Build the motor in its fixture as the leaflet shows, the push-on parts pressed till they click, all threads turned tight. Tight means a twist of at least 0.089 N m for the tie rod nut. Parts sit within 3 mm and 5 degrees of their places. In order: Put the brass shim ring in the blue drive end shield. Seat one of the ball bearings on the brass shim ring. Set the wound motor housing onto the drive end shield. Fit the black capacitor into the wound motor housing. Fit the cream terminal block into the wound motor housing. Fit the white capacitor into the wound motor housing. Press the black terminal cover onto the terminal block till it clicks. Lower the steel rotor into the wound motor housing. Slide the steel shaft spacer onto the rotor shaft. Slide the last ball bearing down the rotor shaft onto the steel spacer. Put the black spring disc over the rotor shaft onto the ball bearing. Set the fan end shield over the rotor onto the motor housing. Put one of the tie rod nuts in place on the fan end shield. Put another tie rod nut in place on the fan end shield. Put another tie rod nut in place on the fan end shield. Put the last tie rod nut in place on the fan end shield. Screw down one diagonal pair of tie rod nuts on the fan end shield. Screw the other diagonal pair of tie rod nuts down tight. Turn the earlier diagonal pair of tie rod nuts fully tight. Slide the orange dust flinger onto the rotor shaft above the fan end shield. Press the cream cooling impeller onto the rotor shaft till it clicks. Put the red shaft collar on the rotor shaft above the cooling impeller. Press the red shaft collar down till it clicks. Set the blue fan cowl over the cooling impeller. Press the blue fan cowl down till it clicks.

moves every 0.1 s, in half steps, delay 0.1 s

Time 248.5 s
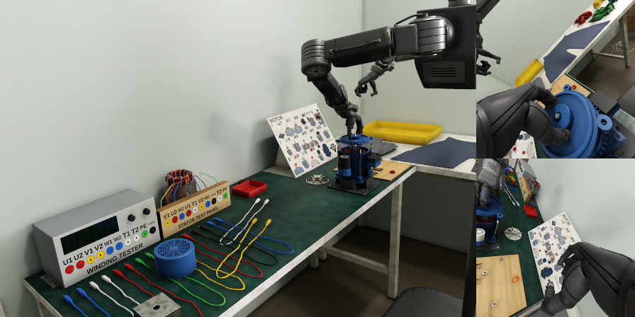C517 R641578703500600499400500504027t513512591i513566592m505536562r492534555l483533550e733523678 L608604632501600499424500434041t513488605i520434605m505434605r491464547l481465542e559520563

L500526496
L500526496
L500526496
L501526498
L501524498
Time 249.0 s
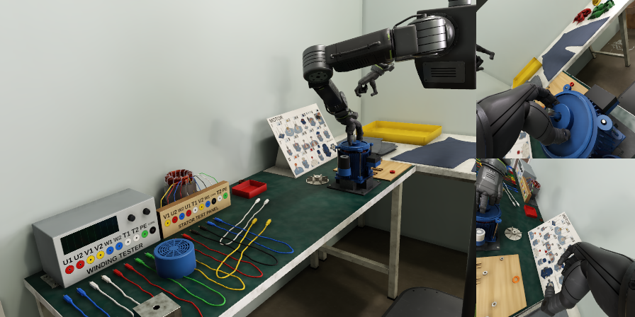C517 R641578703500600499400500504027t513512591i513566592m505536562r492534555l483533550e733523678 L608610632501600499424500435041t513488605i520434605m505434605r491464547l481465542e561525564

L499516497
L500508496
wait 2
Rt501503499i501497499 Lt501479495i498511498m501511497
Rt501505500i501495500 Lt500493499i499504499m500504499
Ri501495500 Lt500501500i500499500m500499500
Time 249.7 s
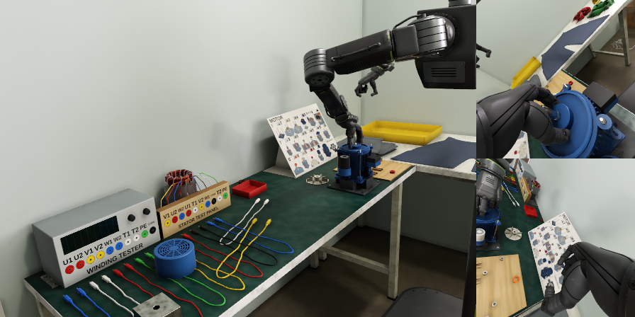C517 R641578703500600499400500504027t513512591i513566592m505536562r492534555l483533550e733523678 L608613632501600500425500434041t513488605i520434605m505434605r491464547l481465542e561528564

Rt500503500i500495500 Lt500501500
Rt500502500i500495500 Lt500502500i500498500m500498500
Lt500502500i500498500m500498500
Rt500502500 Lt500506500i500495500m500495500r500501501l500500501
Rt501503500 Lt500507500i500492500m500491500r500501504l501502502
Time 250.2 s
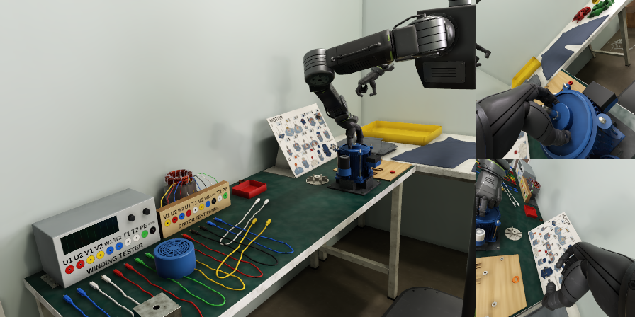C517 R641578703500600499400500504017t513517591i514558592m505536562r492534555l483533550e733523678 L608613632501600500425500434046t513490604i520431605m505432605r491464547l481465542e561528564

Rt500502500 Lt500507500m500490500r500501503l500501503
Rt500502499i500497499m500500499r500500499l500500499 L501500498t500503500m500491500r500501506l501501505
R502502496t500501500i500500499m500500501r500499500l499500500 L501496498t500501500i500501500l500501504
R509526495500508500500t500501500i500501500 L501472498t500499500
R517554493502516501500m500500501l500500501 L501442498r500500502l500501502e490460497
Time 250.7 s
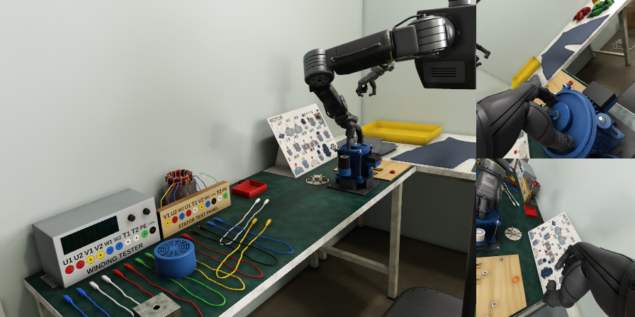C517 R641578703500600499400500504013t514521590i514556591m505536562r492534555l482533549e733523678 L608613632501600500425500434062t513497604i520423605m505421605r491466553l482467547e561528564

R527586491502522501500 L502414496m500504500e486440493
R532604489502524501500 L498402495500498500500m500505500l501500501e483430485
R537618489501526498500 L484408488500492500500m500505500e483434476
R537622489501524498500 L464424478498486499500
R535624488500524500500 L435442464498478499500
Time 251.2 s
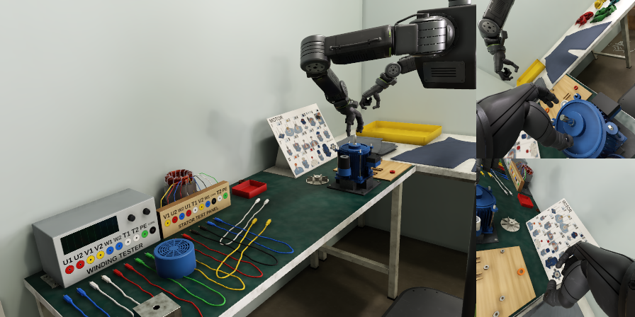C517 R646595703500600500402500519013t514521591i514558592m505536563r492533555l482533550e735527676 L607598632500600500426500433059t513496604i520425605m505424605r491466555l482468549e558516562

R535624488502524501500 L413456451498470499500
R535622488502524501500e489548490 L395466442500464500500e474470403
R537622487502524501500 L388474438500462500500l500500501e482474400
R537624489502524501500 L386476438499460502500
R534622490501526498500 L387478436499460502500
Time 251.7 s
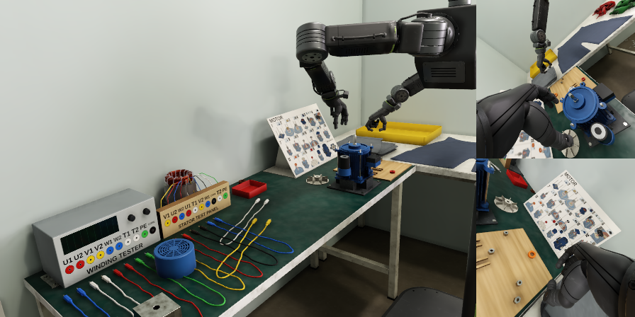C517 R653622701500600500407500536013t514521591i514558592m505536563r492533555l482533550e734536674 L589588622501600500442500419059t513496604i520425605m505425605r491466555l482468550e553508544

R529608492501522498500 L387478436499458502500
R521588494501518498500 L388478434500458500500e505510394
R513554495 L388478432500458500500e511510396
R505526498502506501500 L390480429501458503500e515506405
L390480429501460503500e518502418
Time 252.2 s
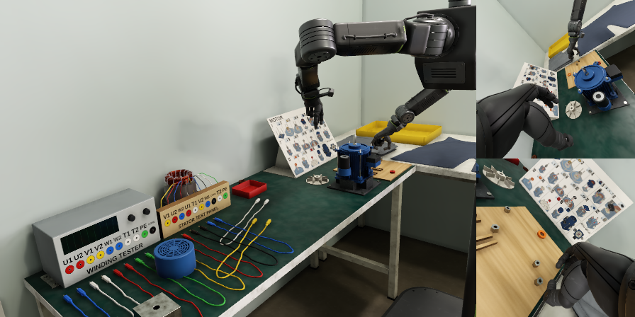C517 R659643700500600500413501549013t514521591i514558592m505536563r492533555l482533550e732550668 L565583609501600500469500405059t513496604i520425605m505425605r491466555l482468550e554507521

L391480427499460502500e520498427
L390480429500462500500
L393480432500464500500
R501498498 L405482440500468500500
L424484452499472502500
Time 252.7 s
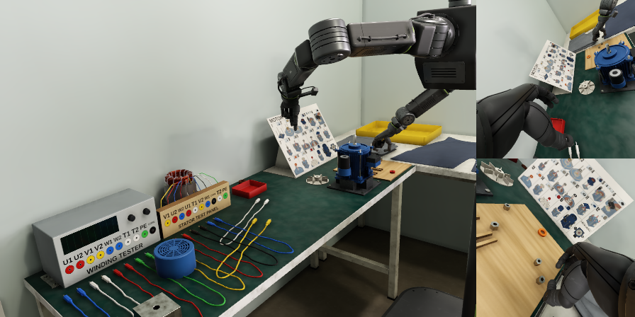C517 R659645700500600500413500550013t514521591i514558592m505536563r492533555l482533550e731551668 L542579594501600500497500400059t513496604i520425605m505425605r491466555l482468550e558508505

L451490469499482502500
L477494484499490502500
hold
hold
hold
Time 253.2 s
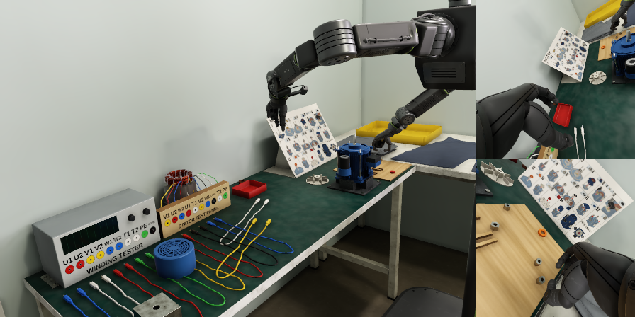C517 R659644700500600500413500550013t514521591i514558592m505536563r492533555l482533550e731551668 L531578588500600500510500401059t513496604i520425605m505425605r491466555l482468550e560508500

hold
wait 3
R502498501 L504498502
hold
hold
hold
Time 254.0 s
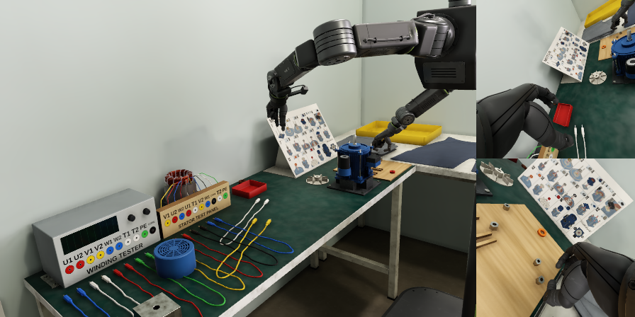C517 R659644700500600500413500550013t514521591i514558592m505536563r492533555l482533550e731551668 L532578588500600500510500401059t513496604i520425605m505425605r491466555l482468550e560508500

hold
R501520498500498500500
R501538498500496500500
R501548498500496500500
R501546498500496500500
R500538500
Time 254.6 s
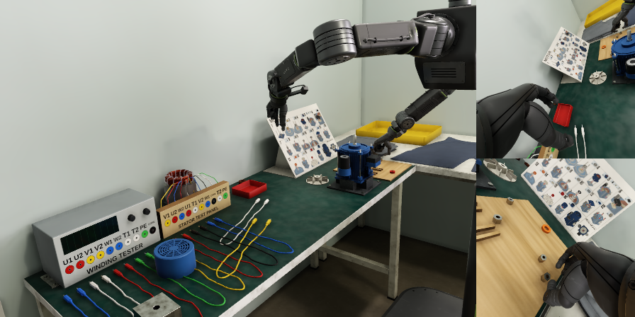C517 R659650700500600500412500548013t514521591i514558592m505536563r492533555l482533550e728554667 L532578588500600500510500401059t513496604i520425605m505425605r491466555l482468550e560508500

R501532498
R501520498
hold
hold
hold
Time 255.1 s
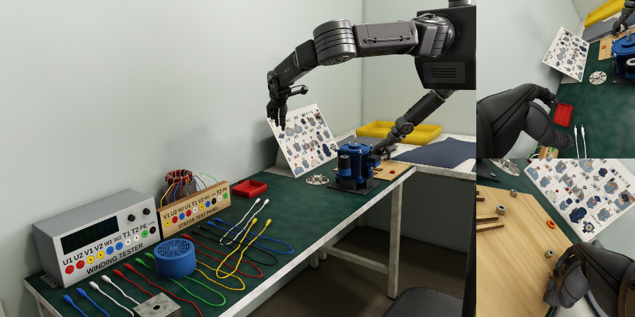C517 R659656700500600500412500548013t514521591i514558592m505536563r492533555l482533550e724557667 L532578588500600500510500401059t513496604i520425605m505425605r491466555l482468550e560508500

Rt500503500i500497500
Rt501505500i501495500
hold
Ri501495500
Ri500495500
Rt500501500i500495500
Rt500502500i500495500
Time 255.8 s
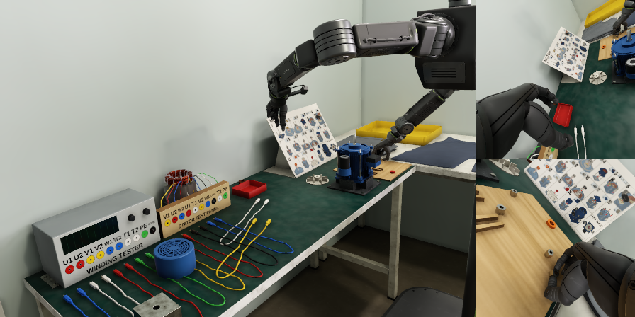C517 R659656700500600500412500548006t515526591i515552592m505536563r492533555l482533550e724557667 L532578588500600500510500401059t513496604i520425605m505425605r491466555l482468550e560508500

Rt500499499i500499499
Rt500502498i501497498m500500499r500501499l500500499
Rt500506497i501495496m500500497r500500498l500500498
R503498499t501507497i501494497r500500497l501500498
R503490499t501507497i501493497m500500497l501500498
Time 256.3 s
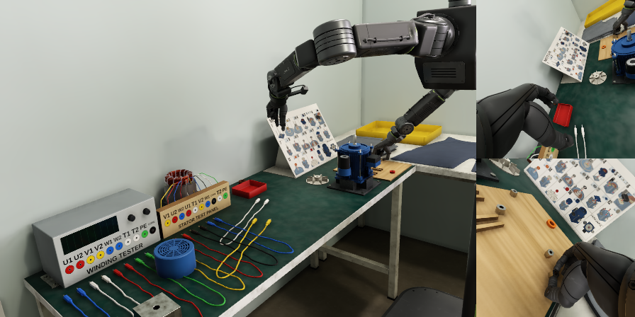C517 R659656700500600500412500548004t515526590i516548591m505536561r492534554l482533549e724557667 L532578588500600500510500401059t513496604i520425605m505425605r491466555l482468550e560508500

R503482499m500500497r500500498l501500498
R501474498r500500498l500500498
R499466497500498500500t501507497m500500497r500500498l500500498
R495446493500492500500r500500498l500500498
R486424487500486500500
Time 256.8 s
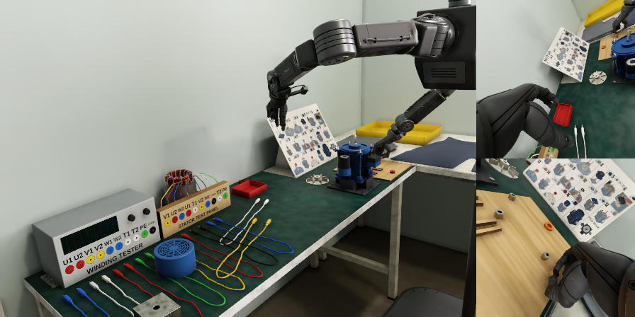C517 R659652700500600500412500547003t515527590i515548591m505536557r492533551l482533546e727555667 L532578588500600500510500401059t513496604i520425605m505425605r491466555l482468550e560508500

R469412472500474500500m500500498r500500498l500501498
R457410457500462500500
R443418443500456500500
R435424437500452500500m500501498r499501499l500501499
R427428431499452502500
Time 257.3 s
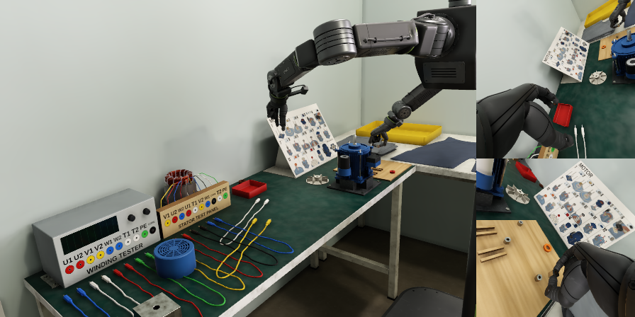C517 R652635694500600501404500529003t515527590i515548592m505536554r492533549l482534544e729543674 L532578588500600500510500401059t513496604i520425605m505425605r491466555l482468550e560508500

R423430429498452499500
R420432423498452499500e448468528
R417432419498450499500m500501500r500501499e440472526
R414434416499450502500
R413436413499452502500
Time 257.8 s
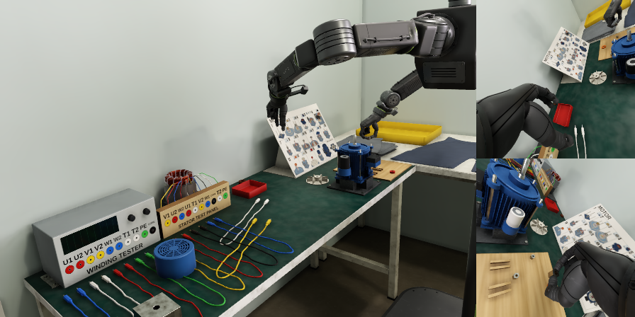C517 R636621679500600501400500495004t515527590i515548591m505537553r491534548l482535543e721536679 L532577588500600500510500401059t513496604i520425605m505425605r491466555l482468550e560508501

R416438412500452500500
R419440411500452500500
R421444410500452500500
R423448411500452500500
R427452413498452499500e404492500
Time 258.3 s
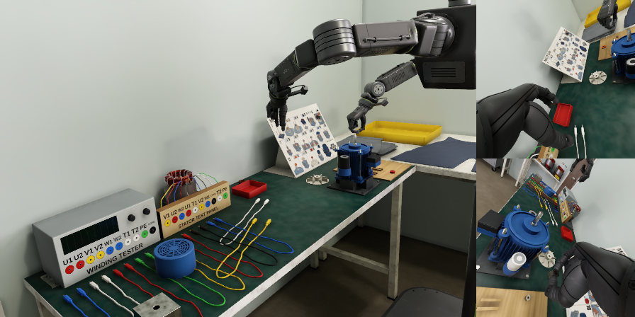C517 R618608661500600501408500461004t515527590i515548591m505538553r492535547l482535543e705534682 L531578588500600500510500401059t513496604i520425605m505425605r491466555l482468550e560508500

R429454417498452499500
R432456420497452501500
R437460425499452502500
R439464428500454500500
R442472432500454500500
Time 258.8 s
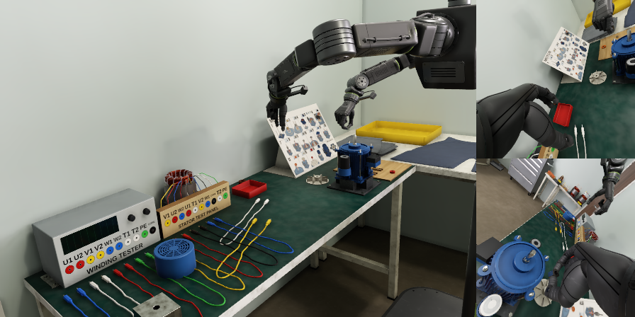C517 R602599644500600500428500431004t515527590i515548592m505538553r492535547l482535543e686533681 L531578588500600500510500401059t513496604i520425605m505425605r491466555l482468550e560508500

R448488441500456500500
R457508452500460500500
R473538469500472500500
R486562482499484502500e464534469 L504498500
R496576494499492502500
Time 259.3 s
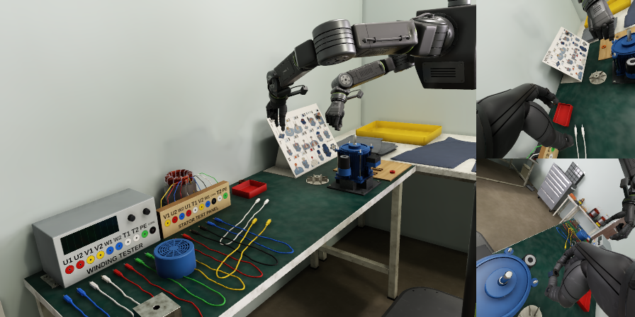C517 R591598632501600501452501412004t515527590i515548592m505538553r492535547l482535543e669536674 L531578588500600500510500401059t513496604i520425605m505425605r491466555l482468550e560508500

R504574497
R504552500
hold
hold
hold
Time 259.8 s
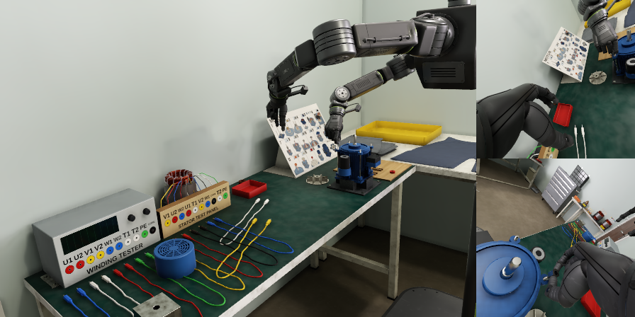C517 R591611631500600500455500411004t515527590i515548591m505538553r492535547l482535543e667543669 L531578588500600500510500401059t513496604i520425605m505425605r491466555l482468550e560508500

hold
hold
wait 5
R504506502497500501500
R505512504496500503500
R505522504
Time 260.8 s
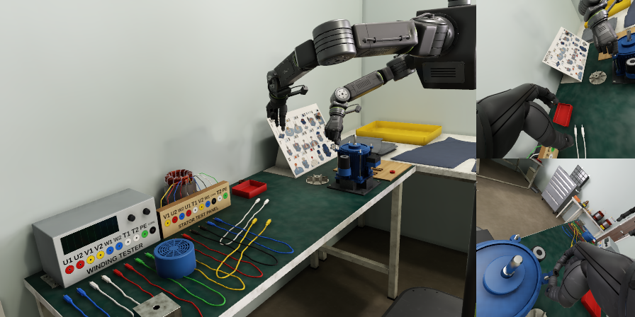C517 R591612631500600499455499411004t515527590i515548591m505538553r492535547l482535543e667543669 L531578588500600500510500401059t513496604i520425605m505425605r491466555l482468550e560508500

R504524502498506504500
R504520502499538502500
R505514504502572501500
R507506504500598500500e543492526
R507502499499608502500e548516512
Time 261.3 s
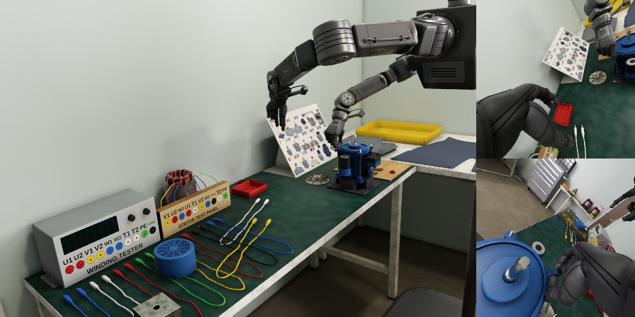C517 R591616632499600500434500425003t515527589i515548591m505538553r492535547l482535543e670545670 L531578588500600500510500401059t513496604i520425605m505425605r491466555l482468550e560508500

R506498496496612503500t500505499i501493497r500501500
R506496496498622504500t500503500i501493497
R506494501500626504500
R505490504502596505500i501493497
R503488504502556505500
